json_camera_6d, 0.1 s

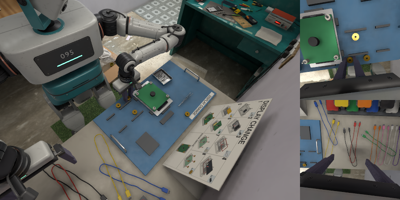R -296 224 469, -8 51 85, -76 52 -39, 128. L -116 -12 833, -8 52 85, -68 60 -43, 24. Base. Camera 1598, 8 -51 -85
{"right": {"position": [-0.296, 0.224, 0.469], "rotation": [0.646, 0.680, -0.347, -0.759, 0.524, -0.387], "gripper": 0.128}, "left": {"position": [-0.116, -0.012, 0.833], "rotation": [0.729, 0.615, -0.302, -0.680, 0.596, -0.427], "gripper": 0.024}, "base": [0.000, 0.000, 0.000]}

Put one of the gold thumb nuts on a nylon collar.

{"right": {"position": [-0.296, 0.224, 0.469], "rotation": [0.646, 0.680, -0.347, -0.759, 0.524, -0.387], "gripper": 0.128}, "left": {"position": [-0.116, -0.014, 0.829], "rotation": [0.729, 0.615, -0.302, -0.680, 0.596, -0.427], "gripper": 0.015}, "base": [0.000, 0.000, 0.000]}
